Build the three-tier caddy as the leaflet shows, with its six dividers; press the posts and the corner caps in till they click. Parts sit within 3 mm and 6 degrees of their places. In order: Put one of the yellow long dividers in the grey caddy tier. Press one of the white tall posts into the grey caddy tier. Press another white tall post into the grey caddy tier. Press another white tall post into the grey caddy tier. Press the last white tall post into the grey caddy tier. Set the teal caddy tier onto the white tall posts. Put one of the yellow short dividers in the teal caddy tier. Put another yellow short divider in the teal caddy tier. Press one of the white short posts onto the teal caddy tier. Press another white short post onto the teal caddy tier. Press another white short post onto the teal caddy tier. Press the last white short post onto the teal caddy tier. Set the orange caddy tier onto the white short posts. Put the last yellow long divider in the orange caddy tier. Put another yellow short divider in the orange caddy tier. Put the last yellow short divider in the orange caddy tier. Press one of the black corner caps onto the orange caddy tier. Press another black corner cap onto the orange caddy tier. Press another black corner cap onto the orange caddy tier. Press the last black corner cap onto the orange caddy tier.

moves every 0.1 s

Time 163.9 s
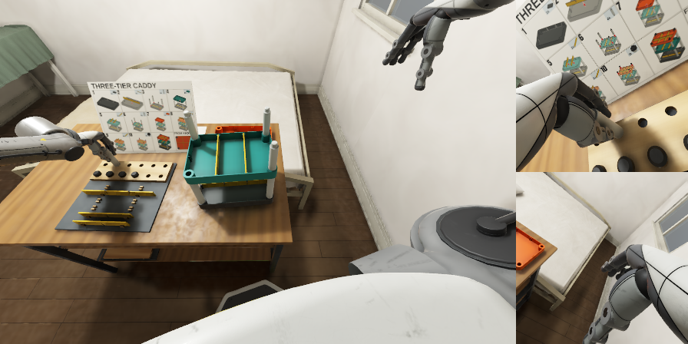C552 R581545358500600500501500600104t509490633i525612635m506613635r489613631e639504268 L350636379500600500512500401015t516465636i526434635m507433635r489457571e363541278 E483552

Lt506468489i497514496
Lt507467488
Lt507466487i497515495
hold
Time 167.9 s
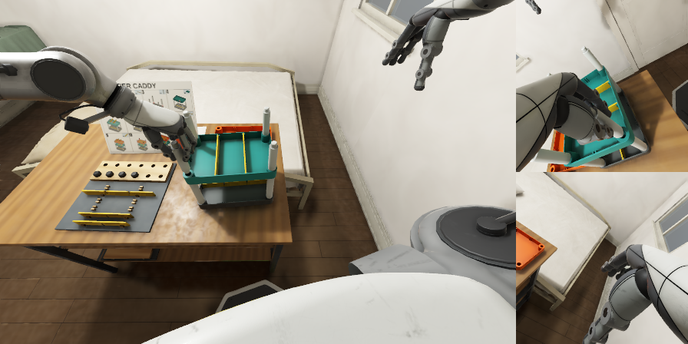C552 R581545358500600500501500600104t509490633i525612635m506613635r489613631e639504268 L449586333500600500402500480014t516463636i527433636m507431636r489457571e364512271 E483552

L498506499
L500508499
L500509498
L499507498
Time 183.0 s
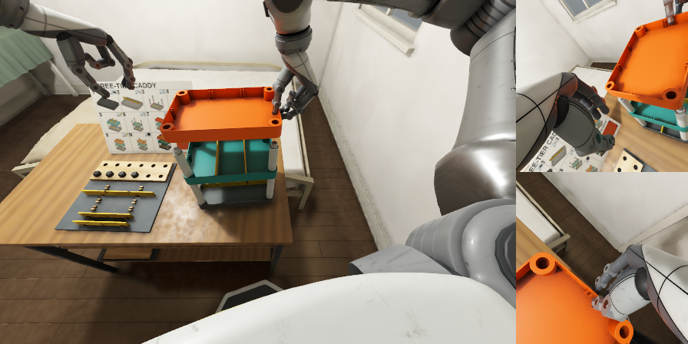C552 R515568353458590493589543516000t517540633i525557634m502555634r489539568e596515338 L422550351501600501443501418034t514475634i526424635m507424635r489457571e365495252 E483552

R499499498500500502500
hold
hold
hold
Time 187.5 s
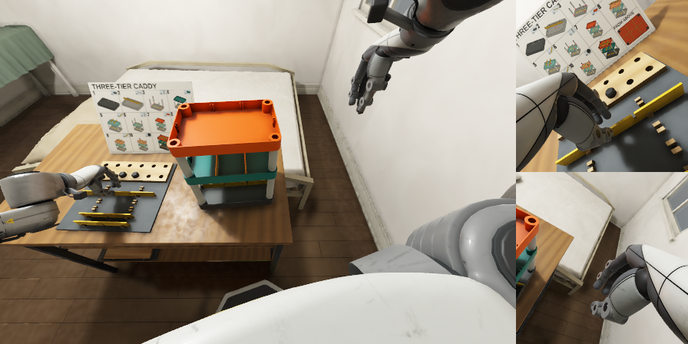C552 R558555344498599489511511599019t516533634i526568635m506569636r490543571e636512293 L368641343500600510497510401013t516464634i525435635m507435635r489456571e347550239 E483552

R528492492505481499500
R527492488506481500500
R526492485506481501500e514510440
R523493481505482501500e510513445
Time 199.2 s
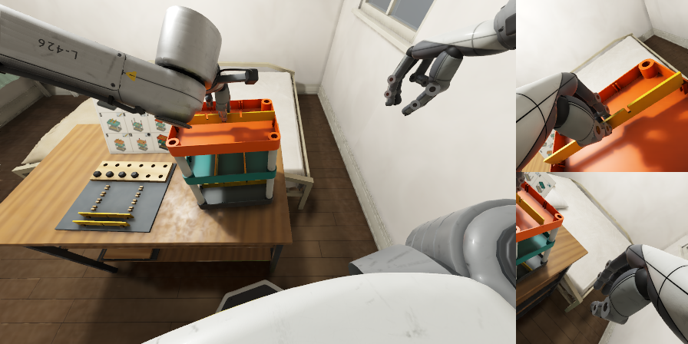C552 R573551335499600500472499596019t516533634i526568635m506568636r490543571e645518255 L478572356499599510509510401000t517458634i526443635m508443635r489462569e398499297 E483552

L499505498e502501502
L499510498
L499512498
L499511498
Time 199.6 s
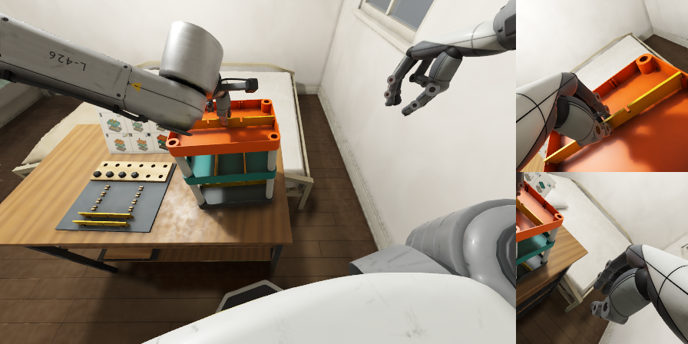C552 R573551335499600500472499596019t516533634i526568635m506568636r490543571e645518255 L478576356499600510509510401000t517458634i526443635m508443635r489462569e398501298 E483552

L499506498
L499502498
hold
hold
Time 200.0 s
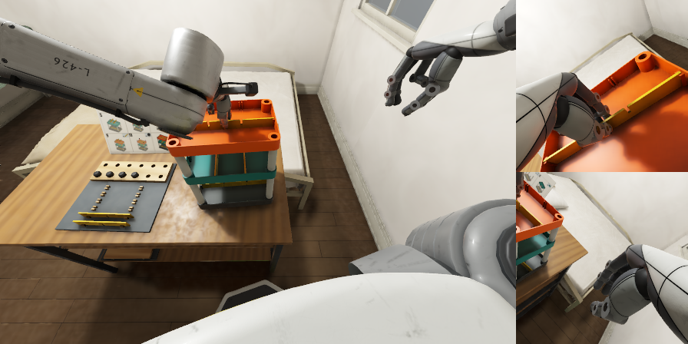C552 R573551335499600501472499596019t516533634i526568635m506568636r490543571e645518255 L478577356499599510509510401000t517458634i526443635m508443635r489462569e398502299 E483552

Lt503485494i498508497m498508496r500501501
Lt501495498i499503499m499503499
Lt500501500i500499500m501500500r500500499
Lm501499500r500499499
Li500499500m500499500
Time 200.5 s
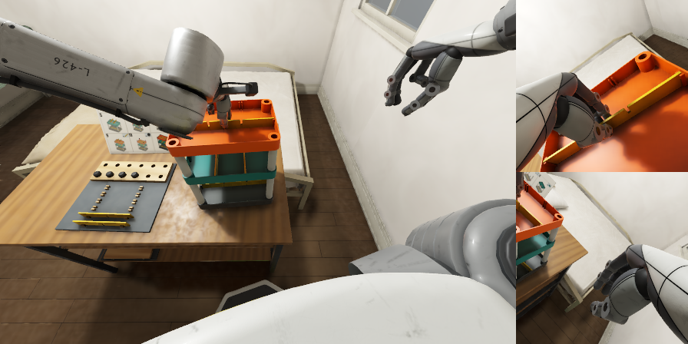C552 R573551335499600500472499596019t516533634i526568635m506568636r490543571e645518255 L478577355499599510509510401002t517460634i526442636m509442636r489462569e398502299 E483552

Lt500501500i500499500m500499500
Lt500503500i500497500m500497500
Lt499506500i500493500m500492499r500499501
Lm499493499r500497502
Lt500502500i499496500m498496500r500496502
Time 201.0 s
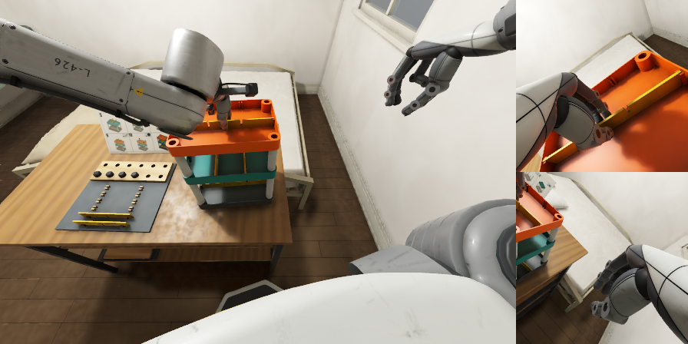C552 R573551335499600500472499596019t516533634i526568635m506568636r490543571e645518255 L477577355499600510509510401013t516465634i526436636m508435635r489460570e398502299 E483552

hold
Lt500499501
L500497499m500501500r500499500
L500483499t500499500
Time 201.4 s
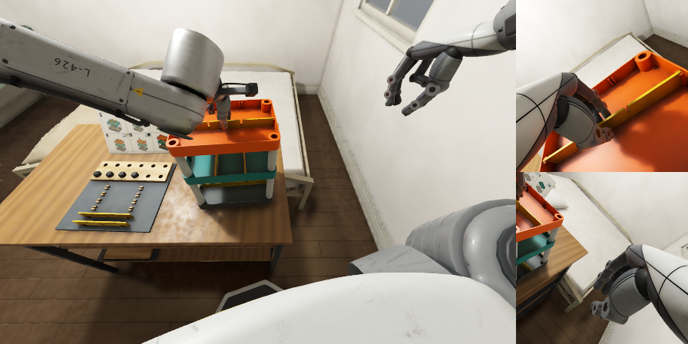C552 R573551335499600500472499596019t516533634i526568635m506568636r490543571e645518255 L478577355499600510509510401014t516465635i525435636m507434635r489457571e398502299 E483552

L498468498
L488457495e491475478
L476458491500501500500e481476471
L461475487e467489468
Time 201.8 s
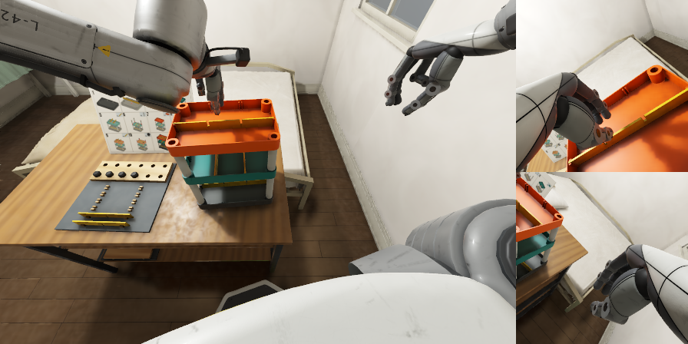C552 R573551335499600500472499596019t516533634i526568635m506568636r490543571e644518255 L473562354499599510509510401013t516464634i525435636m507435635r489457571e394493290 E483552

L450497484500501500500e458504468
L444513483500502500500e454516468
L445517484e455519466
L446518485499501500500e459520464
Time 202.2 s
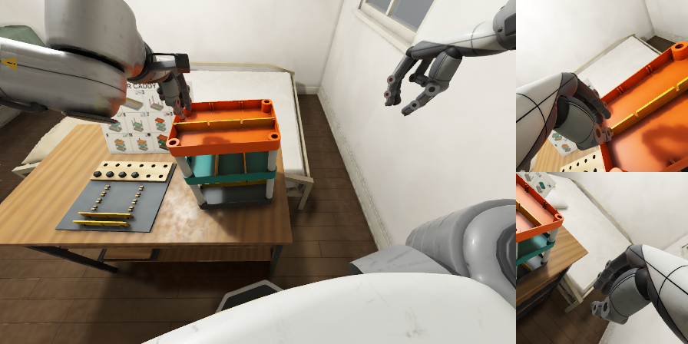C552 R573551335499600500472499596019t516533634i526568635m506568636r490543571e645518255 L452565348499599511506511401013t516464634i525435636m507435635r489457571e376498276 E483552

L446518487499501500500e462521462
L445517491500502500500e465521460
L443518494e469520460
L443518493500501500500e474519459
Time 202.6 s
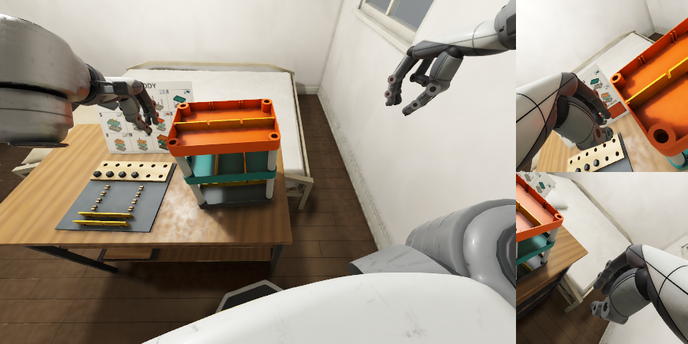C552 R573551335499600501472499596019t516533634i526568635m506568636r490543571e645518255 L430572345499599510504510401013t516464634i525435636m507435635r489457571e361506260 E483552

L444517490500501500500e477517457
L445517486500502500500e480515454
L446516482
L447517478500501500500
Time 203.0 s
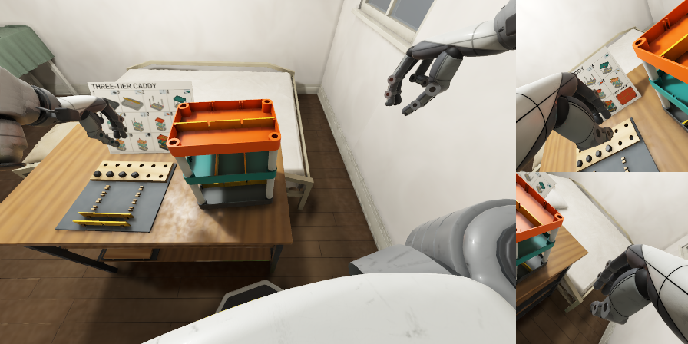C552 R573551335499600500472499596019t516533634i526568635m506568636r490543571e645518255 L407579340500599510502510401013t516464634i525435636m507435635r489457571e353513241 E483552

L449517475500501500500
L451518473500502500500
L452518472
L451518475500501500500
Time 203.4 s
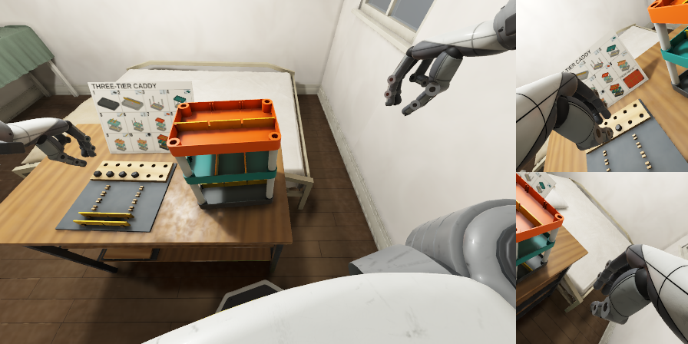C552 R573551335499600501472499596019t516533634i526568635m506568636r490543571e645518255 L387587330500599510499510401013t516464634i525435636m507435635r489457571e350517221 E483552

L449520480500501500500
L451527485500502500500
L457535487
L467544490
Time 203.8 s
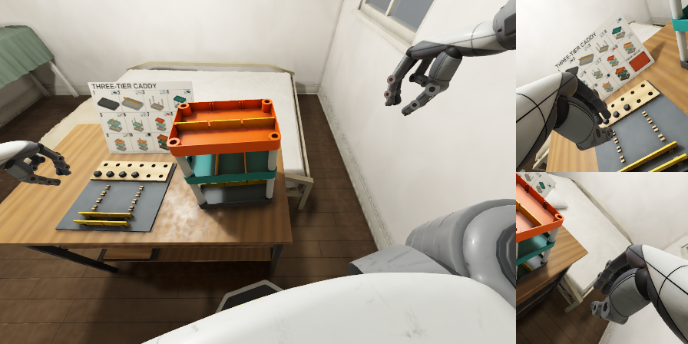C552 R573551336499600501472499596019t516533634i526568635m506568636r490543571e645518255 L367598323501599511497511401013t516464634i525435636m507435635r489457571e350520211 E483552

L478551493500500501500
L490555497
L497556498
L501556498
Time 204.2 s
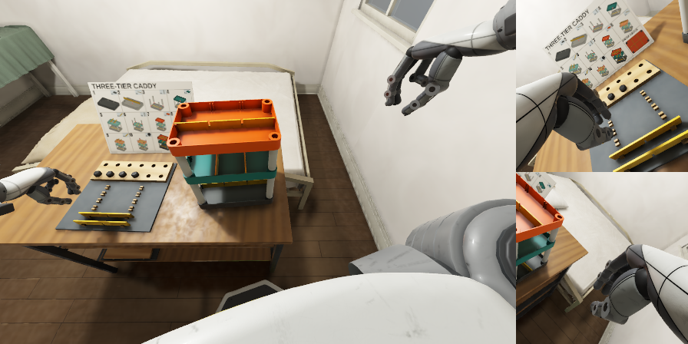C552 R573551335499600501472499596019t516533634i526568635m506568636r490543571e645518255 L361620321500600510497510401013t516464634i525435636m507435635r489457571e347529216 E483552

L501553498
L501543499
L501532499
L501517500
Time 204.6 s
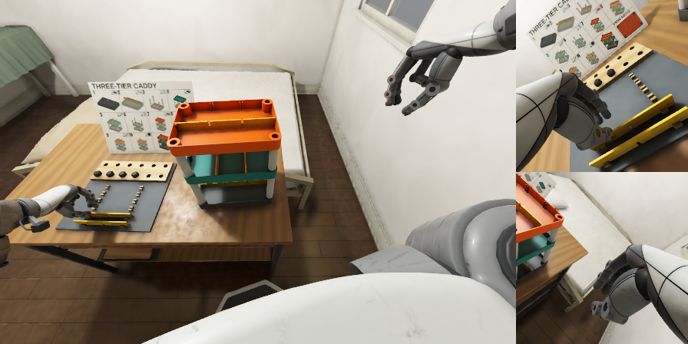C552 R573551335499600501472499596019t516533634i526568635m506568636r490543571e645518255 L361639321500600510497510401013t516464634i525435636m507435635r489457571e345543219 E483552

L500506500
hold
hold
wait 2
L501499500
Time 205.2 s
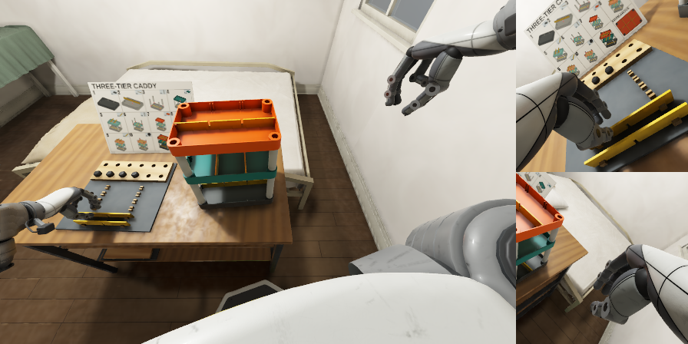C552 R573551335499600501472499596019t516533634i526568635m506568636r490543571e645518255 L361641321500599510497510401013t516464634i525435636m507435635r489457571e345545220 E483552

L502498500
hold
hold
hold
L501505499e500502505
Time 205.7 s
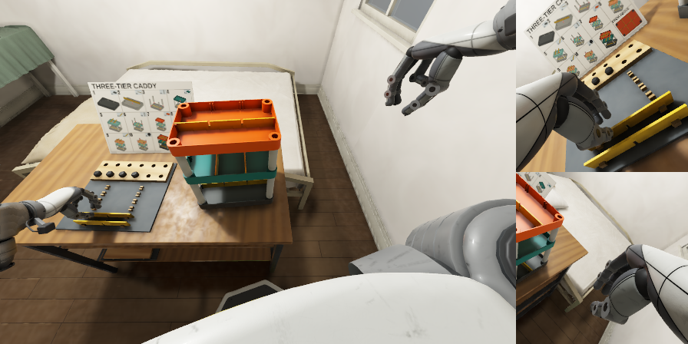C552 R573551335499600501472499596019t516533634i526568635m506568636r490543571e645518255 L361641321500599510497510401013t516464634i525435636m507435635r489457571e345545220 E483552

L501511499500500499500e500506507
L501514500e499512504
L500513499
L500507499
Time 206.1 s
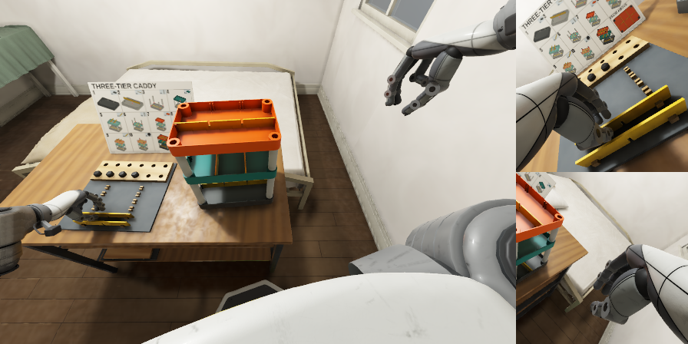C552 R573551335499600500472499596019t516533634i526568635m506569636r490543571e645518255 L361646321501599510497510401013t516464634i525435636m507435635r489457571e345549221 E483552

L501502499
hold
hold
L500501499t500499500i500502500m500502500
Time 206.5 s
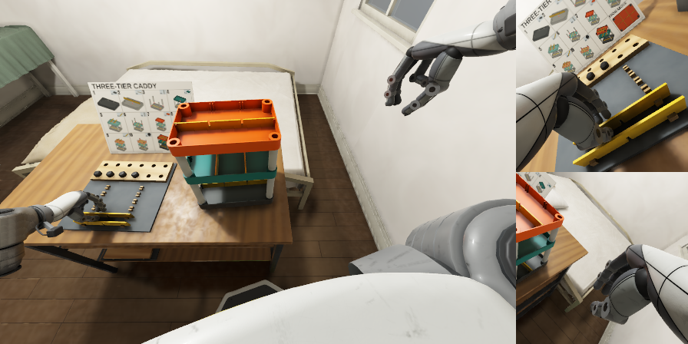C552 R573551335499600501472499596019t516533634i526568635m506568636r490543571e645518255 L361647321501599510497510401013t516464634i525435636m507435635r489457571e345550221 E483552

L500502499t501496500i500505500m500505500
L500502499i500505500m500505500
L500501499t501496500i500506500m500505500
Lt501496500i500506500m500505500
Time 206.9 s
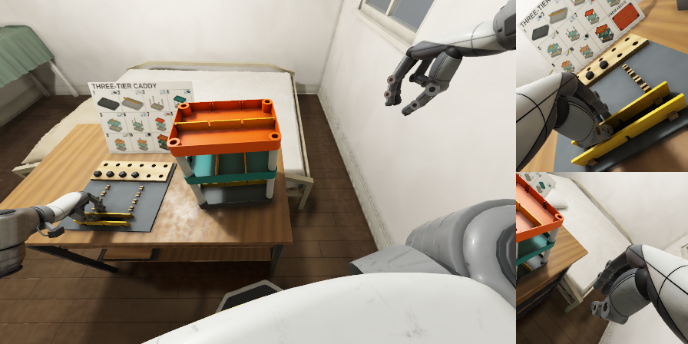C552 R573551335499600501472499596019t516533634i526568635m506568636r490543571e645518255 L361648321501599510497510401004t517460634i525440636m507440635r489457571e345550221 E483552

Li500505500m500505500
Lt500497499i499503499m500502499
Lt501488496i498506497m499505497r500499498
Lt502480491i498509495m499509494r500500497
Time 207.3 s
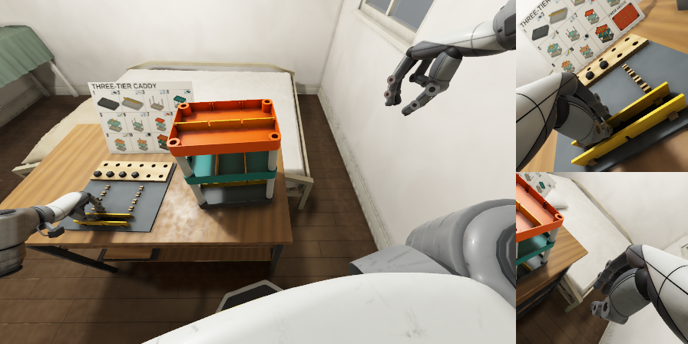C552 R573551335499600501472499596019t516533634i526568635m506568636r490543571e645518255 L361648321501599510497510401000t517459634i525443636m507442636r489456571e345550221 E483552

Lt502478491i498510495m499510494r500500497
Lt502479491i498511495m499511494r500500497
Lt502480492r500500497
Lt504480492r500503500
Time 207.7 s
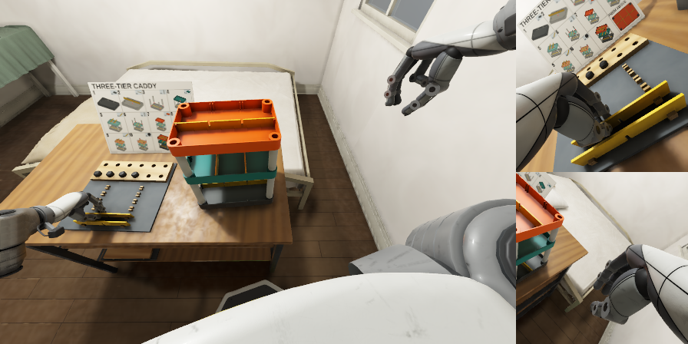C552 R573551335499600501472499596019t516533634i526568635m506568636r490543571e645518255 L361648321501599510497510401000t517458634i526443635m507443635r489456566e345550221 E483552

Lr500503500
Lr500503501
Li496511496r500502501
Lr500502502
Lr500502502
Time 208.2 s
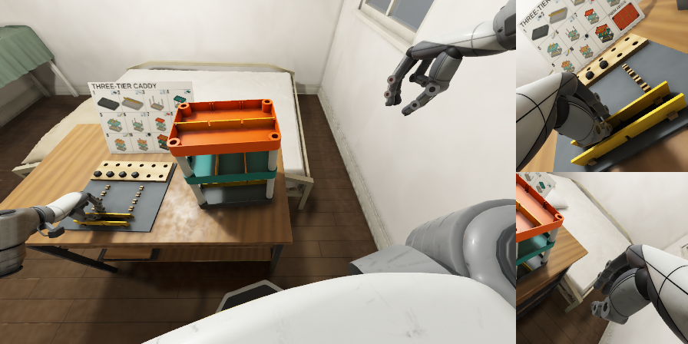C552 R573551335499600501472499596019t516533634i526568635m506568636r490543571e645518255 L361648321501599510497510401000t517458634i525443635m507443635r489461568e345551221 E483552

hold
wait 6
L500500498
hold
hold
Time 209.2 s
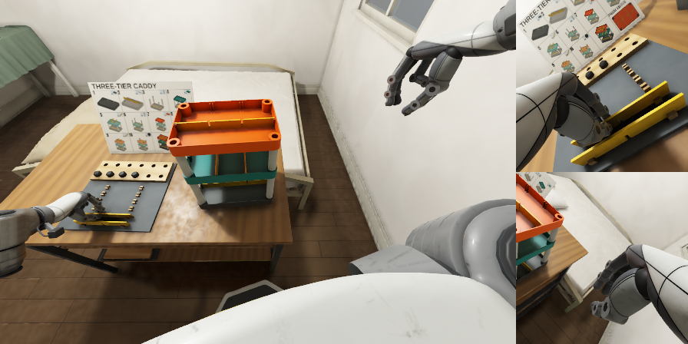C552 R573551335499600500472499596019t516533634i526568635m506568636r490543571e645518255 L361648321501599510497510401000t517457634i525443636m507443635r489462569e345551221 E483552

hold
L500489499
L500477499
L501467499
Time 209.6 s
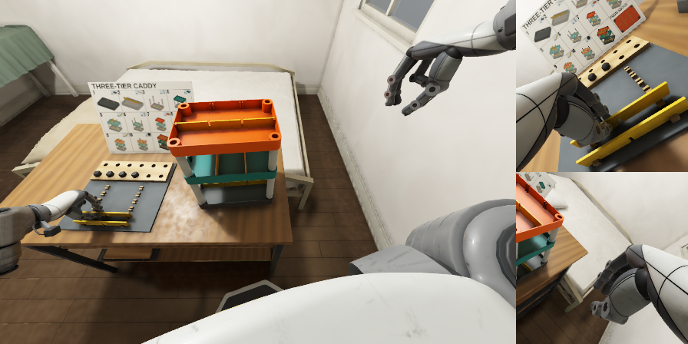C552 R573551335499600501472499596019t516533634i526568635m506568636r490543571e645518255 L361644321501599510497510401000t517458634i525443636m507443635r489462569e345547220 E483552

L502462499
L501453499
L500446500
L500443500
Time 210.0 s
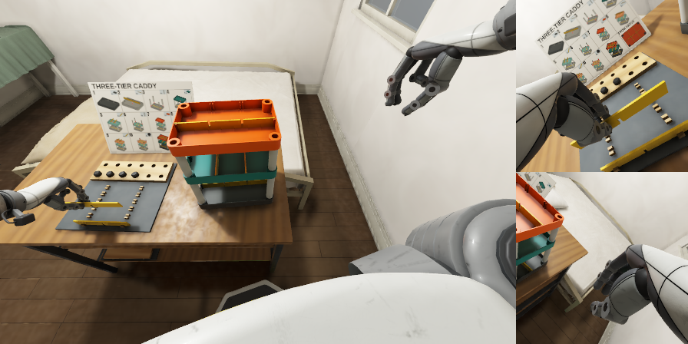C552 R573551335499600501472499596019t516533634i526568635m506569636r490543571e645518255 L361625321501599511497511401000t517458634i525443636m507443635r489462569e347532218 E483552

L500442499
L501443499
L501443499
L502443499
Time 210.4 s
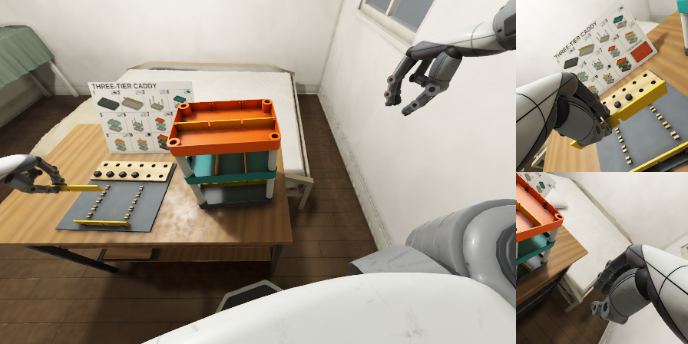C552 R573551335499600500472499596019t516533634i526568635m506568636r490543571e645518255 L361602321501599511497511401000t517458634i525443636m507443635r489462569e350520210 E483552

L503443500499501500500
L510445502499504500500
L520448506499507501500
L533459510499511501500e502487512
